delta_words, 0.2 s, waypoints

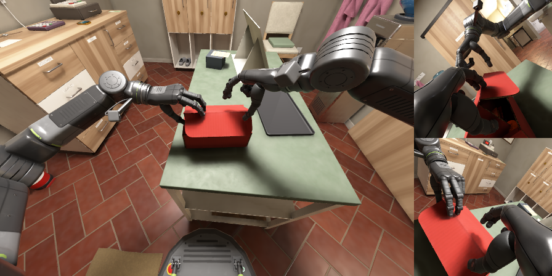R 86 254 323, -30 95 8, -53 -24 81, 72, tips 15 3 125, 23 90 125, 6 90 125, -10 40 66, -21 39 60. L -47 301 328, 64 77 0, -76 64 9, 68, tips 16 -5 124, 24 -86 125, 6 -89 125, -10 -41 64, -21 -40 58. Base. Head 0 41. Camera 443, 0 78 62, 100 0 0

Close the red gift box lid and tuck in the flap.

R left 11 down 1 near 1 tipnear 4 cw 8 tipright 3 open 1t500500500i500501500m500501500r500500500l500500500 L down 1 tipaway 0 close 3t499497500i499500500m501502500r500500500l500500500 B500500500 E499500
